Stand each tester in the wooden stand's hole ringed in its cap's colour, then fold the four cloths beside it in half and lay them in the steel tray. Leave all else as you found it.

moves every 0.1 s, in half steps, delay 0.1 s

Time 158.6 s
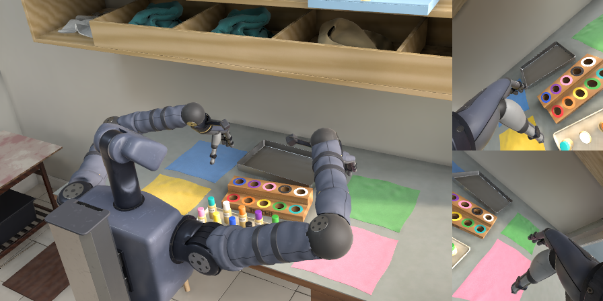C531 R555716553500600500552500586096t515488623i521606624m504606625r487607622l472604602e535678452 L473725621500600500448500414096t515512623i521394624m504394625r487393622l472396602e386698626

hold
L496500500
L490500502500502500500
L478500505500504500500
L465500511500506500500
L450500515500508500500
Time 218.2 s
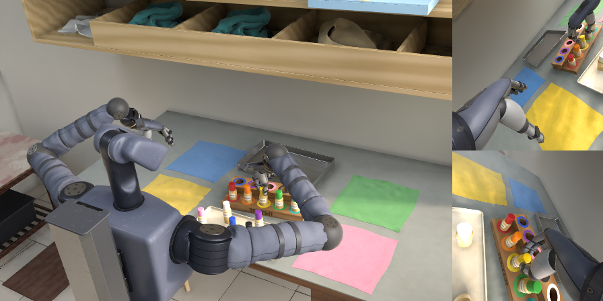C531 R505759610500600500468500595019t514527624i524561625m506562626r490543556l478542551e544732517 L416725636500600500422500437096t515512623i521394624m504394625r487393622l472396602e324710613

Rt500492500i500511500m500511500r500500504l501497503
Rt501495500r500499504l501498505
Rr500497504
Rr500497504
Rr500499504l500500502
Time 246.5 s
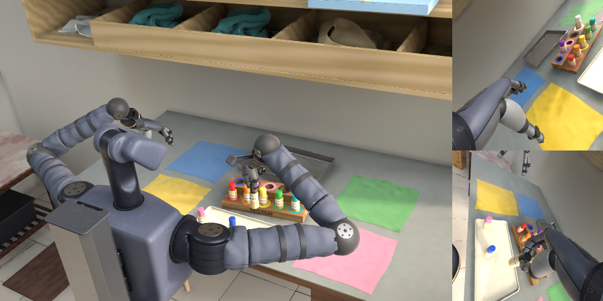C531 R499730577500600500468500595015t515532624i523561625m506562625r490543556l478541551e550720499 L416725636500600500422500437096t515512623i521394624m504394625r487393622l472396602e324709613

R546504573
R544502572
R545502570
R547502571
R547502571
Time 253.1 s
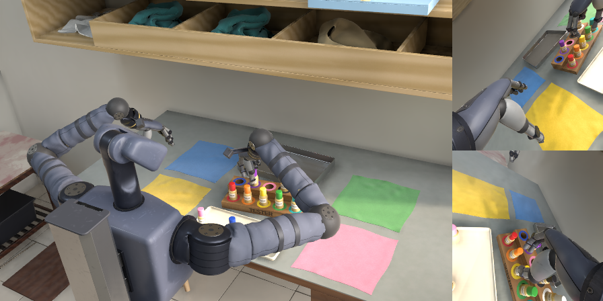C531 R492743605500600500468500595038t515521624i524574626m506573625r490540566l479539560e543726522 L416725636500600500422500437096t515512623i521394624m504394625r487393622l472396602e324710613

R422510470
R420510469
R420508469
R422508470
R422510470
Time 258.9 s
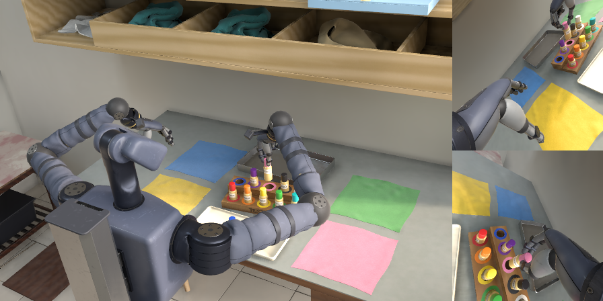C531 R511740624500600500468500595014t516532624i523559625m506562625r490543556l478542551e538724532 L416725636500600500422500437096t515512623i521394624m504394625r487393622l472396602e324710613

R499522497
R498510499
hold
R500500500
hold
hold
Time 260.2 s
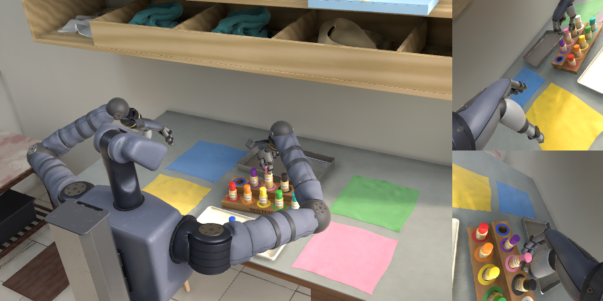C531 R511747624500600500468500595015t515531624i524560625m506562625r490543556l478542551e538728530 L416725636500600500422500437096t515512623i521394624m504394625r487393622l472396602e324710613

R500508500
R501508498
R501508498
R500508500
R500508500
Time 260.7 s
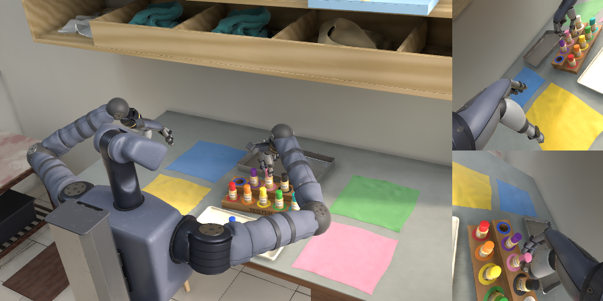C531 R512750624500600500468500595015t515531624i524560625m506562625r490543556l478542551e538729529 L416725636500600500422500437096t515512623i521394624m504394625r487393622l472396602e324710613

R500508500
R500508500
R498508499
R498506499
hold
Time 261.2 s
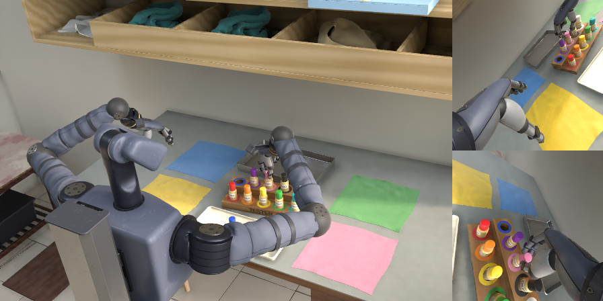C531 R511752624500600500468500595015t515531624i524559625m506562625r490543556l478542551e538730529 L416725636500600500422500437096t515512623i521394624m504394625r487393622l472396602e324710613

Rt501510497m499494497
Rt501512497i499496499m499493497
R500500500t501513496i499495499
hold
hold
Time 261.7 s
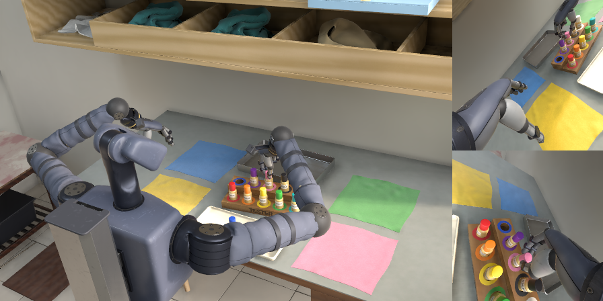C531 R511752624500600500468500595014t516532624i524559625m506562625r490543556l478542551e538730529 L416725636500600500422500437096t515512623i521394624m504394625r487393622l472396602e324710613

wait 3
Rt500509498i499497499m500495498
Rt500503500i500499500m500498500
Rt500499500i500501500m500501500
Rt500498500i500503500m500502500
Rt500497500i500504500m500504500
Rt500496500i500506500m500505500r500500501
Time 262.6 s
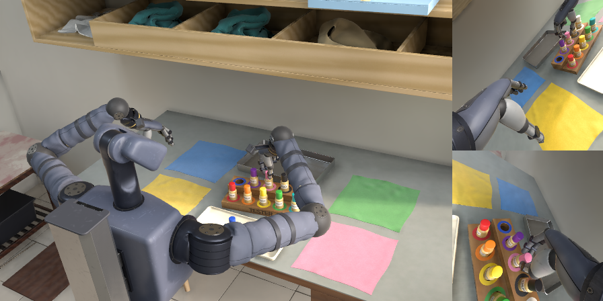C531 R511752624500600500468500595017t515530624i524560625m505563625r490543556l478542551e538730529 L416725636500600500422500437096t515512623i521394624m504394625r487393622l472396602e324710613

Rt500491500i500511500m500509500r500497503l500500503
Rt500493500r500498506l501498505
Rt500495500m501504500r500499504l501497505
Rm501501500r500500506l501498504
Rl500500503
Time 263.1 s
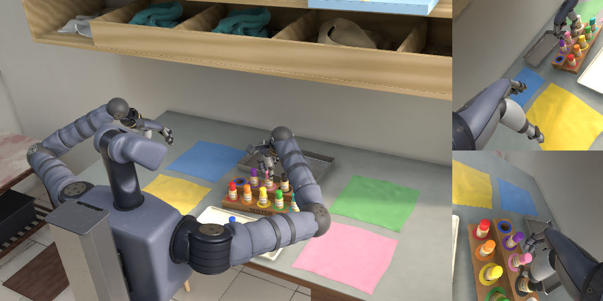C531 R511752624500600500468500595036t515521624i524572625m506573625r490540561l479540555e538730529 L416725636500600500422500437096t515512623i521394624m504394625r487393622l472396602e324710613

Rr500500504l500500502
Rl500500502
hold
hold
R500494500
R500488500
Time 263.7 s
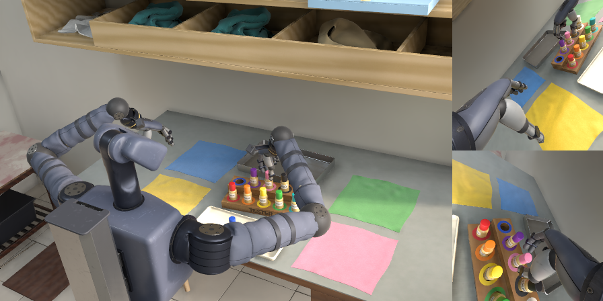C531 R511752624500600500468500595037t515521624i524573625m506573625r490540566l479539559e538730529 L416725636500600500422500437096t515512623i521394624m504394625r487393622l472396602e324710613

R500476500
R501466498
R496454494
R488450484
R474468460
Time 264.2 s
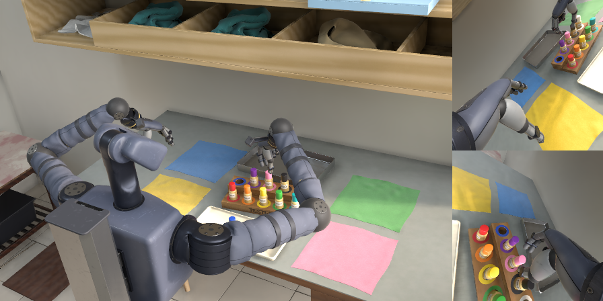C531 R511743623500600500468500595037t515521624i524573625m506573625r490540566l479539559e538727530 L416725636500600500422500437096t515512623i521394624m504394625r487393622l472396602e324710613

R461492439
R455508430
R453510429
R452512431
R452512431
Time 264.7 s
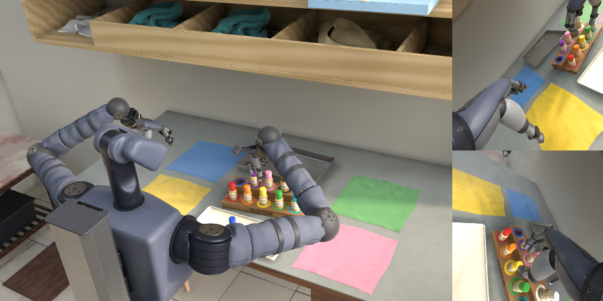C531 R500742606500600500468500595037t515521624i524573625m506573625r490540566l479539559e542728521 L416725636500600500422500437096t515512623i521394624m504394625r487393622l472396602e324710613

R453514429e512502464
R453512429
R453512429
R453514429
R454516431
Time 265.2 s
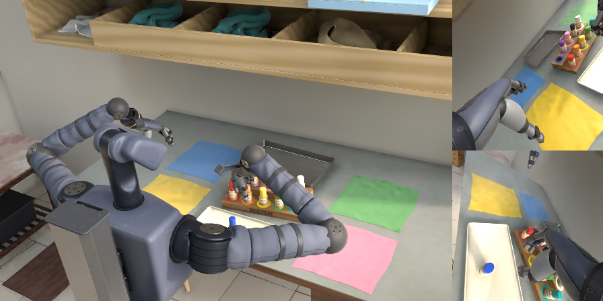C531 R487745586500600501468500595037t515521624i524573625m506573625r490540566l479539559e546730511 L416725636500600500422500437096t515512623i521394624m504394625r487393622l472396602e324709613

R458520437
R469534456
R483548475
R494546489
R499538497
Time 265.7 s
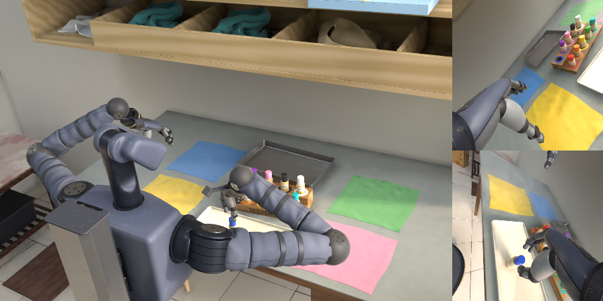C531 R478754573500600500468500595037t515521624i524573625m506573625r490540566l479539559e546734505 L416725636500600500422500437096t515512623i521394624m504394625r487393622l472396602e324709613

R500526500
R500516500
hold
R500502500
hold
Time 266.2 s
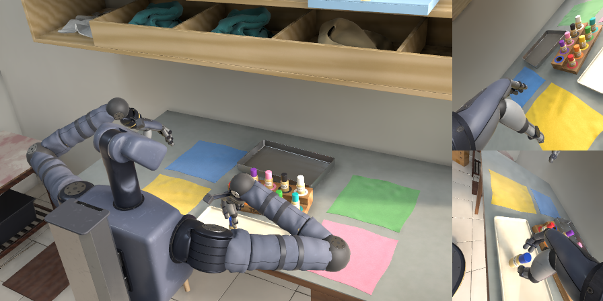C531 R478760573500600500468500595037t515521624i524573625m506573625r490540566l479539559e546738502 L416725636500600500422500437096t515512623i521394624m504394625r487393622l472396602e324709613

hold
Rt500509500i500492500m500492500
Rt500512500i500488500m500488500
Rt500512500i500488500m500488500
Rt500503499i499498499m500498499
Rt500507498i499498499m500498499r500500498l500500499
Rt501513496i499496498m499495497r500500497l501500497
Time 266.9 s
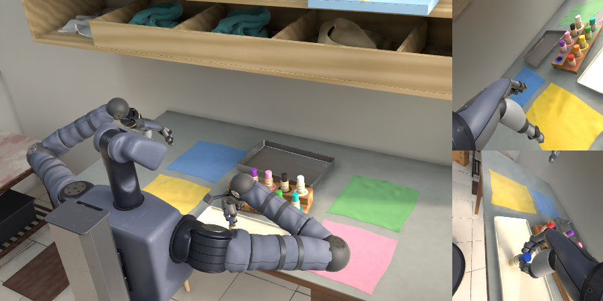C531 R478760573500600500468500595017t515530625i524562625m507563626r490540566l479539559e546738502 L416725636500600500422500437096t515512623i521394624m504394625r487393622l472396602e324709613

Ri499494498
Ri499493498m499493497r500500497
Rm500493497r500500497l500500498
Rt501511497l500500498
Rt500507498i499497500m500495499r500500497l500500498
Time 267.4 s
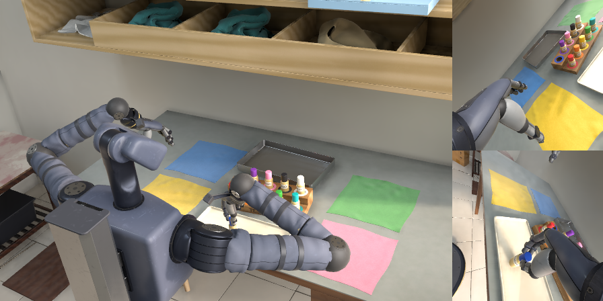C531 R478760573500600500468500595015t515532624i523561625m506563625r490540562l479539556e546738502 L416725636500600500422500437096t515512623i521394624m504394625r487393622l472396602e324709613

Rl500501498
Rr500501497l500501498
R500496500i500496499l500501498
R500492500
R500482500r499501499l500501498
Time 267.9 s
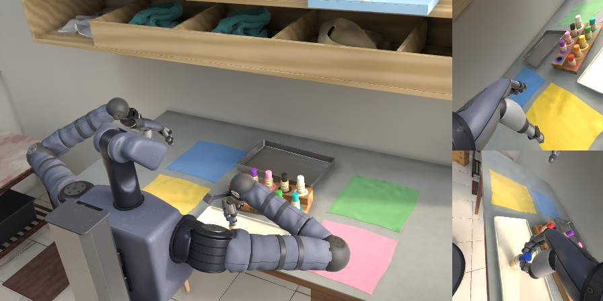C531 R478759573500600500468500595015t515532624i523561625m506563625r490541558l479541553e546738503 L416725636500600500422500437096t515512623i521394624m504394625r487393622l472396602e324709613

R500472500
R500458500
R500446500r500501499
R500434500t500509497i499496498
R500424500t500511497i499495498m500494497r500501499
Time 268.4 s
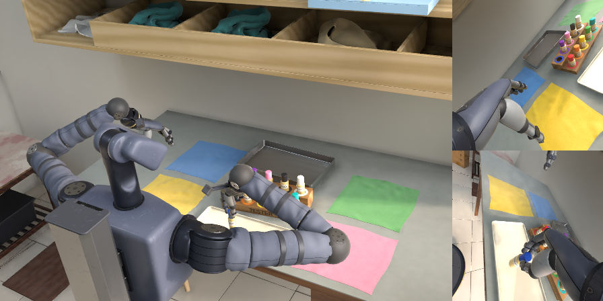C531 R478750573500600500468500595015t515532624i524561625m506563625r490542557l478542551e546733506 L416725636500600500422500437096t515512623i521394624m504394625r487393622l472396602e324709613

R500422509t500512496i499495498
R502426525
R506446546t500513496i499494498m500493497
R507476569
R509496583
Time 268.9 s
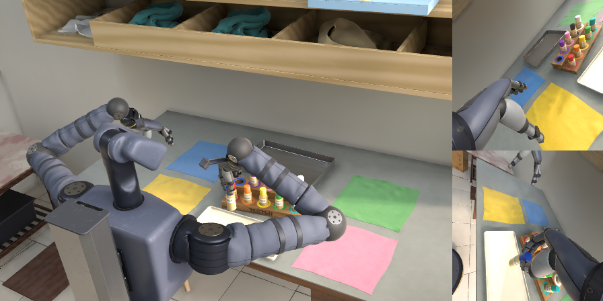C531 R479731579500600500468500595014t515532624i524561625m506563625r490543556l478542551e545722517 L416725636500600500422500437096t515512623i521394624m504394625r487393622l472396602e324709613

R510502585
R510504585
R511504584
R509504583
R510504585e474486543
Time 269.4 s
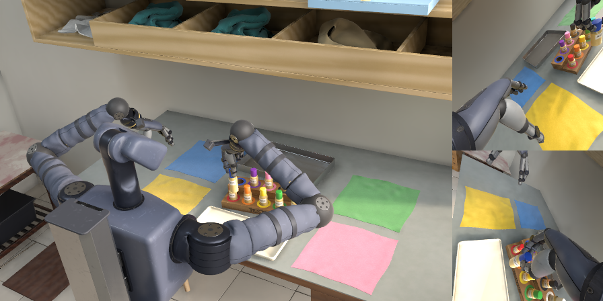C531 R481731602500600499468501595014t515532624i524560625m506563625r490543556l478542551e539722530 L416725636500600500422500437096t515512623i521394624m504394625r487393622l472396602e324709613

R510502585e472488542
R510502585e466490546
R509506583
R509514578
R509528563
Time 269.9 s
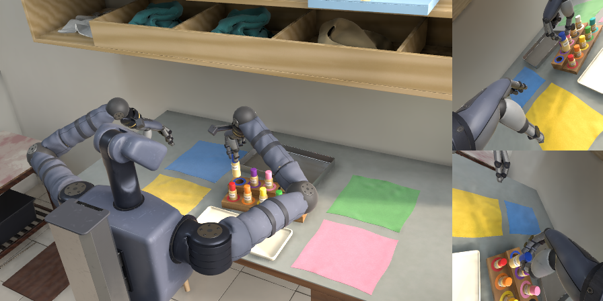C531 R484732625500600499468501595014t515532624i524560625m506563625r490543556l478542551e530719543 L416725636500600500422500437096t515512623i521394624m504394625r487393622l472396602e324709613

R507544538
R503550517
R500544504
R500532500
R500520500t501512496
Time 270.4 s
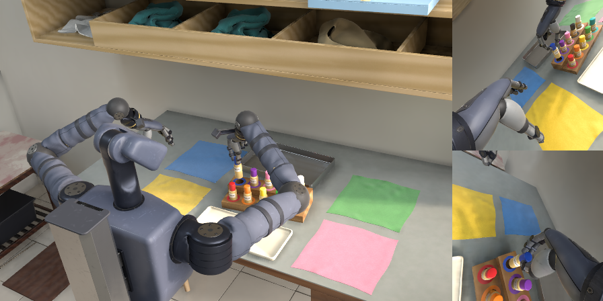C531 R485743635500600499468500595014t515532624i524560625m506563625r490543556l478542551e526724546 L416725636500600500422500437096t515512623i521394624m504394625r487393622l472396602e324709613

R500512500
hold
hold
hold
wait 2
R499502497
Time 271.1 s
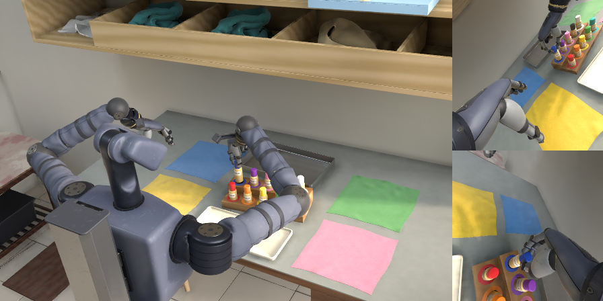C531 R485746635500600500468500595014t515532624i524560625m506563625r490543556l478542551e526726546 L416725636500600500422500437096t515512623i521394624m504394625r487393622l472396602e324709613

R499506497
R500510500
R500508500
R500508500
R500508500
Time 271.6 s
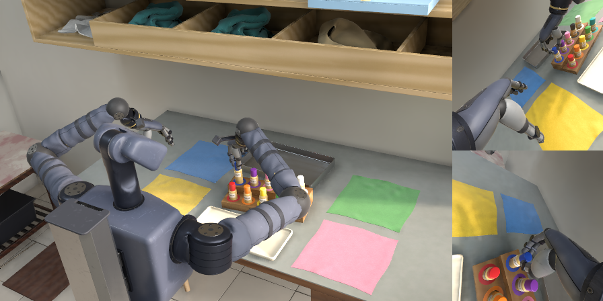C531 R485748635500600500468500595014t515532624i524560625m506563625r490543556l478542551e526727545 L416725636500600500422500437096t515512623i521394624m504394625r487393622l472396602e324709613

R501510498
R501508498
R500508500
R500508500
R500508500
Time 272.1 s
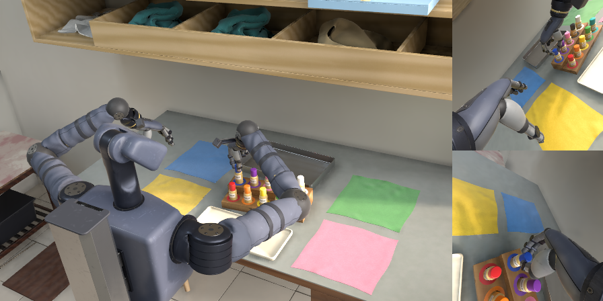C531 R485750635500600500468500595014t515532624i524560625m506563625r490543556l478542551e526728545 L416725636500600500422500437096t515512623i521394624m504394625r487393622l472396602e324709613

R500508500
R500508500
R501506498
R500498500
R500498500
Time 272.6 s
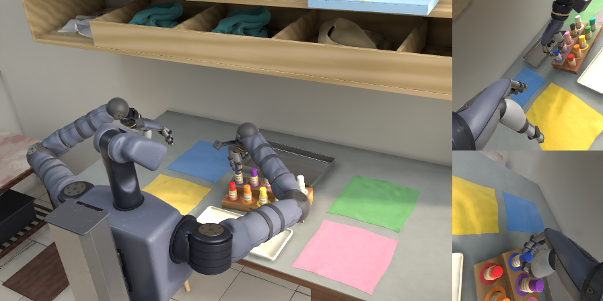C531 R485752635500600500468500595014t515532624i524560625m506562625r490543556l478542551e526729545 L416725636500600500422500437096t515512623i521394624m504394625r487393622l472396602e324709613

Rt502512497i498493498
hold
hold
hold
Rt501508498i500496499m500496499
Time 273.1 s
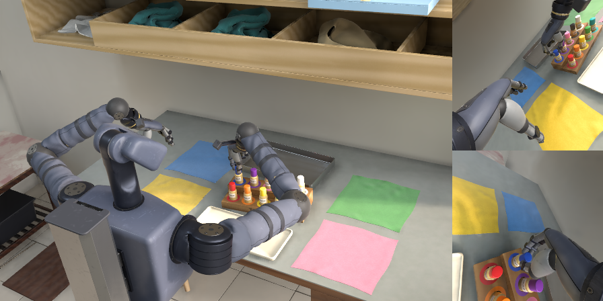C531 R485752635500600500468500595015t515532624i523560625m506562625r490543556l478542551e526729545 L416725636500600500422500437096t515512623i521394624m504394625r487393622l472396602e324709613

Rt500501500i500499500m500499500
Rt500499500i500501500m500501500
Rt500498500i500503500m500503500
Rt500497500i500504500m500504500
Rt500494500i500507500m500507500r500499501l500499501
Rt500492500i500509500m500508500r500497503
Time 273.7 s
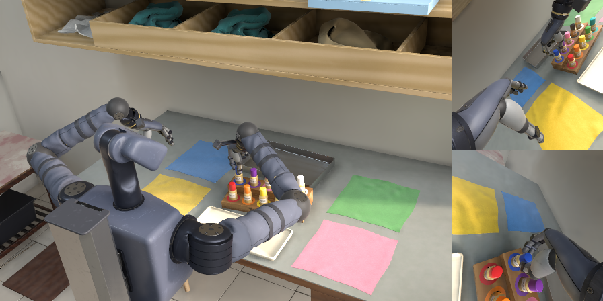C531 R485752635500600500468500595022t515528624i523564625m506566625r490543556l478542551e526729545 L416725636500600500422500437096t515512623i521394624m504394625r487393622l472396602e324709613

Rt500493500i500508500r500498506l500499504
Rr500499504l501499504
Rr500500503l501499506
Rr500500502
Rr500500502l500500503
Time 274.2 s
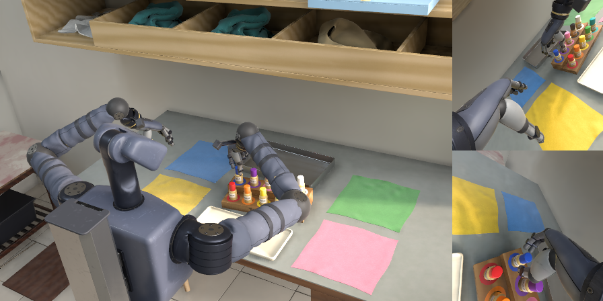C531 R485752635500600500468500595037t515521624i523573625m506573625r490540562l479539557e526729545 L416725636500600500422500437096t515512623i521394624m504394625r487393622l472396602e324709613

Rr500500502l500500502
Rr500500502
Rr500500502
Rt500494500i500506500m500506500r500500502 L502500501t500494501i500506501m500507500r500507500l500505503
R500494500 L506502501t500489501i500512501m500512500r500512500l500509505
R500486500 L514504502500498500500t500488501i500513501m500512500r500512500l500509504
R500478500 L524504504500496500500t500487500i500512500m500512500r500512500l501510504
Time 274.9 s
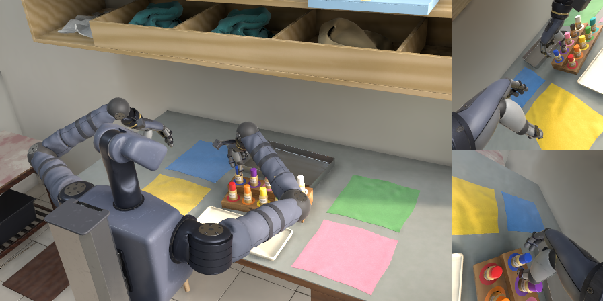C531 R485751635500600500468500595048t515516624i523578625m506578625r490540566l478539559e526729545 L417725636500600500422500437086t515504624i521404626m504403625r488402622l472402606e324710613

R500468500 L537508505500496500500t500488500i500511500m500512500r500512500l501508503
R503458499 L549510509500494500500t500488500i500511500m500512500r500512500l500511502
R510452498 L559514511500492500500t500496500i500501500m500501500r500506500l500506501
R527450494500504500500 L569516511500492500500t501485499i500506500m500503500r500505500l500506500
R546460490500508500500 L577516510500492500500t500497500i500503500m500504500
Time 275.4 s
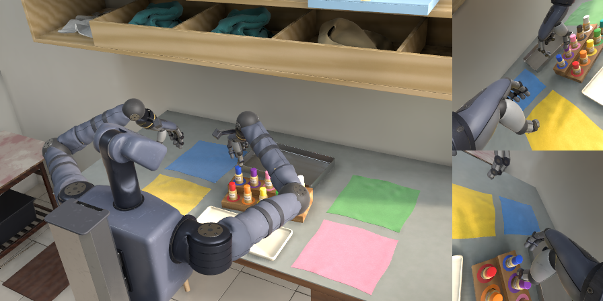C531 R486740635500600500468500595049t515515624i523579625m506579625r490540566l478539559e526724546 L430728639500600500426500433058t515489624i521417626m504416625r488418622l472416610e335710620

R565478487499510502500 L582514508500490500500t500490499i500507499m500505499
R575494485499512502500 L583514504502490501500t499504500i500501500m500503500
R579500485499512502500 L584512502501488498500e581494519
R577500484499512502500 L583510500501486498500e579490513
R577500484500512500500 L583508495501486498500
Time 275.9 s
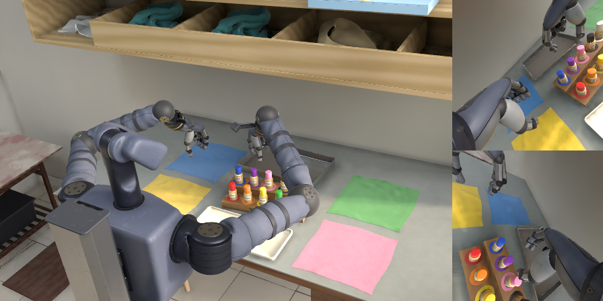C531 R505736631498600500478500598049t515515624i523579625m506579625r490540566l478539559e532721540 L453732641501600499433500425049t515485624i521421626m504421625r488420622l473418609e357710627

R577500484500512500500e522496470 L583506491499486497500
R576498486499514502500e520492470 L584506487499486497500
R576500486499512502500 L583506486501484498500
R576500486500512500500 L581506486501484498500
R577500484500512500500 L583504486499486497500
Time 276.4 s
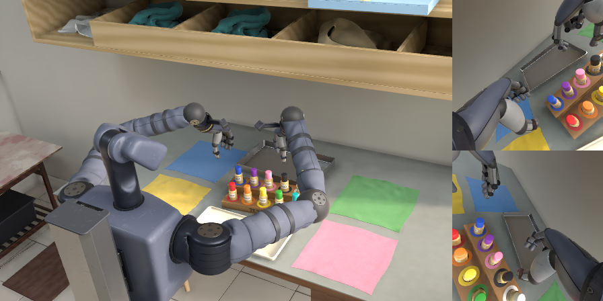C531 R527736627497600499490500600049t515515624i523579625m506579625r490540566l478539559e537721533 L476734638502600499445500417050t515486624i521421626m504421625r488420622l473418609e381707628

R577500484501512503500 L583504485499486497500
R575498485501512503500 L582504484499486497500
R572498486500512500500 L581504486501486498500
R567498486500512500500 L576502488501486498500
R558500488500510500500 L567502488501488498500
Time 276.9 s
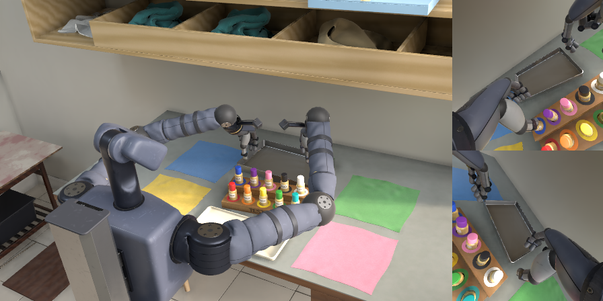C531 R547736624496600500502500600049t515515624i523579625m506579625r490540566l478539559e540720528 L499735634503600498457500410050t515486624i521421626m504421625r488420622l473418609e405706621

R548500491500508500500 L555502489499490497500e554490467
R538498493500506500500 L545502492499492497500e542490470
R528498495500504500500 L533502495501494498500e530492476
R517500497 L521502496501496498500e520494485
R508500497500502500500 L512500499e508492492
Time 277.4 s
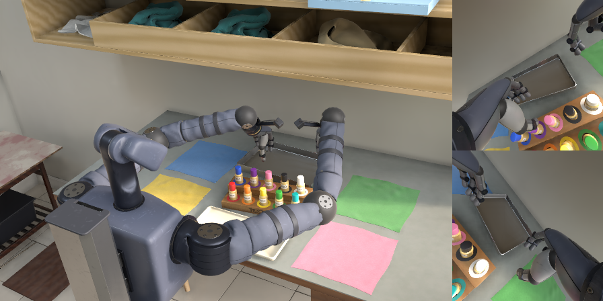C531 R559736621495600500508500600049t515515624i523579625m506579625r490540566l478539559e541718527 L512736632505600498464500407050t515486624i521421626m504421625r488420622l473418609e420704612

R503500499
hold
hold
hold
B500500497
B500500486
